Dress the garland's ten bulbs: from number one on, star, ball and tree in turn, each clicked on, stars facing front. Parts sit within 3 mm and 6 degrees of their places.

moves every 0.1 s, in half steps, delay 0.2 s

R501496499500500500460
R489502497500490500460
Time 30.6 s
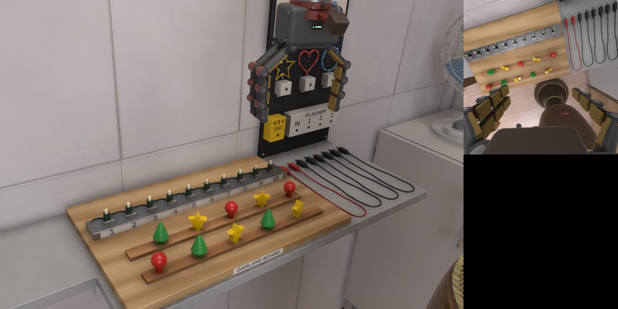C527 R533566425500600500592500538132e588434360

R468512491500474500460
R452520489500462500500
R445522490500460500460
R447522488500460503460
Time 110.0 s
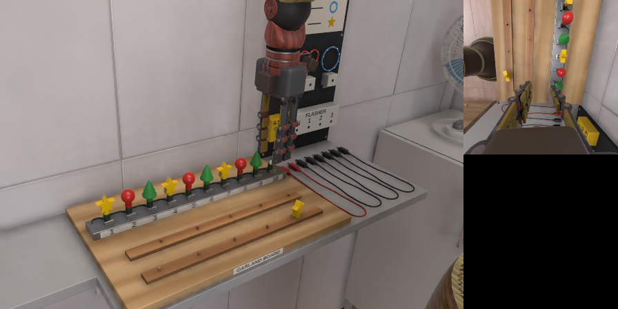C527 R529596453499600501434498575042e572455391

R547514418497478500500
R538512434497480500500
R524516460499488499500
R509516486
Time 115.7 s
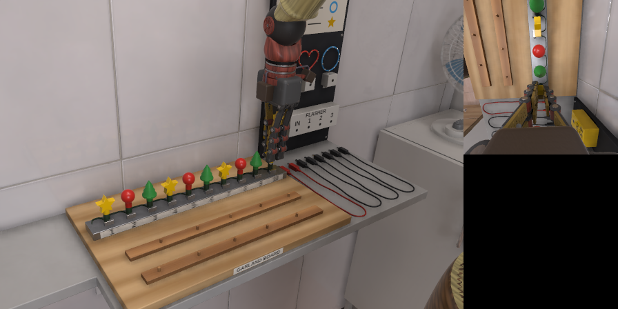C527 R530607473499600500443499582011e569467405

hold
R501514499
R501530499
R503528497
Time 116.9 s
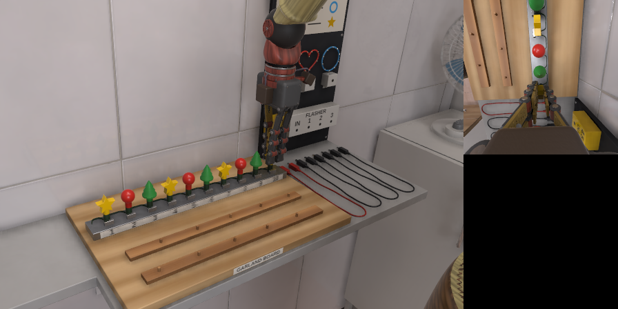C527 R530608473499600500443499582011e569467406

hold
hold
R501498499
hold
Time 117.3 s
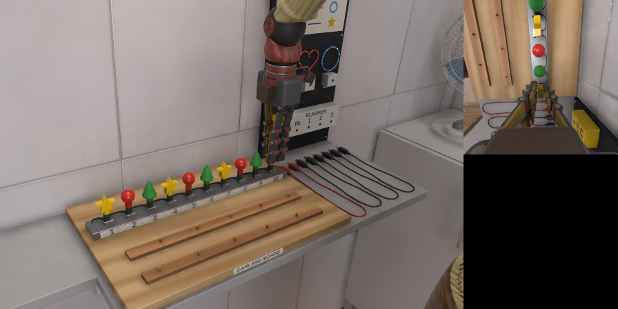C527 R530607473499600500443499582021e569467405

hold
hold
R503472497
R503432497
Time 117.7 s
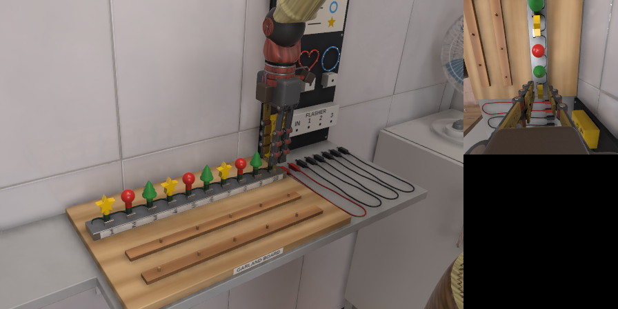C527 R530608473499600500443500582030e569467406

R503394497501500501539
R507380493
R512388487
R517404480
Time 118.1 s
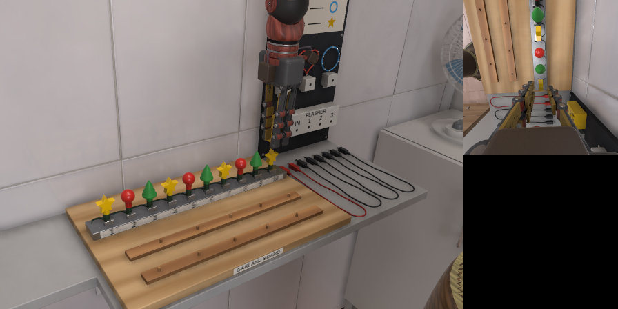C527 R530593473499600501443499582030e572461401

R514432482
R509464492
R504490496
hold
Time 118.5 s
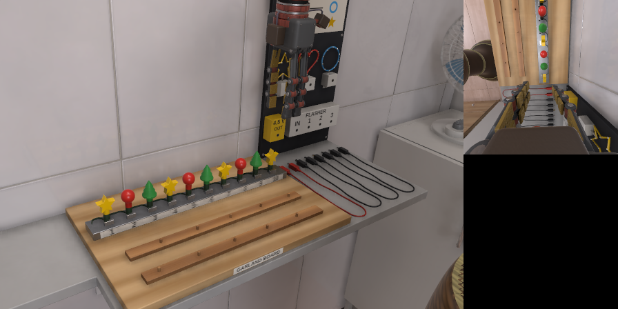C527 R533576469499600501443498582057e577451392

hold
hold
hold
hold
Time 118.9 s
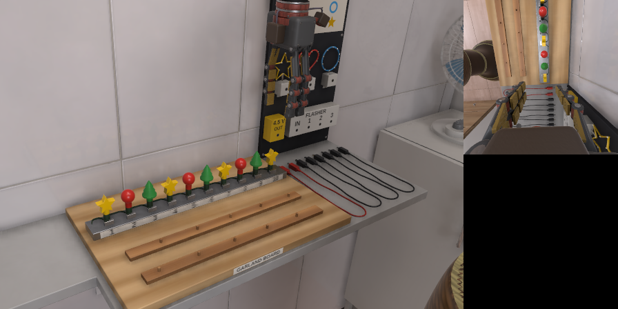C527 R532576470499600500443499582069e577451392

hold
hold
hold
hold
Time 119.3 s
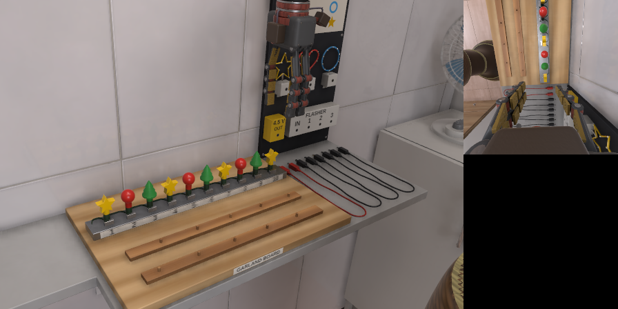C527 R533576469499600500443499582069e577451392

hold
hold
hold
hold
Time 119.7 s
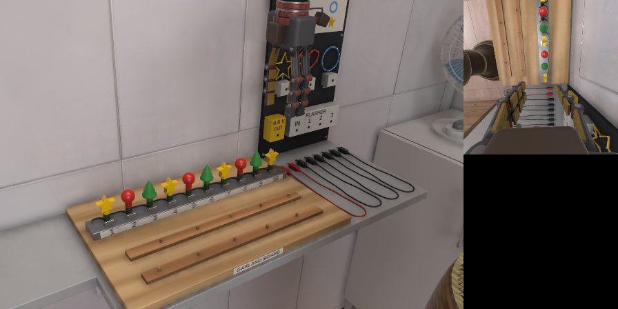C527 R533576469499600500443499582069e577451392

done
